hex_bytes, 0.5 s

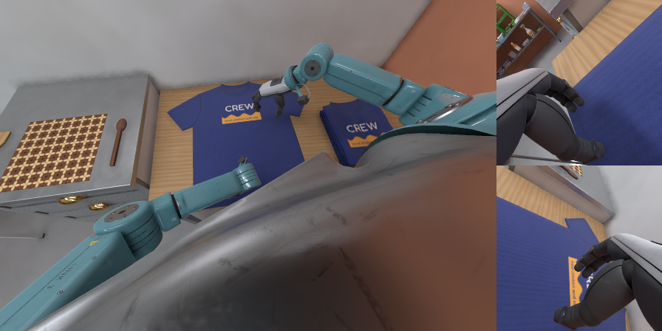R 72 462 444, 0 100 0, -93 0 37, 60, tips 15 9 124, 21 84 126, 4 84 125. L -113 631 168, 0 100 0, 99 0 14, 60, tips 16 -9 124, 21 -84 126, 4 -85 125. Base. Head -32 65. Camera 1465, 0 90 43, 100 0 0

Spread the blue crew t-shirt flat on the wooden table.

8008008008008008005E78008008008008008008008008007FD80483E800800800601800800800800800800800800800800800800800800
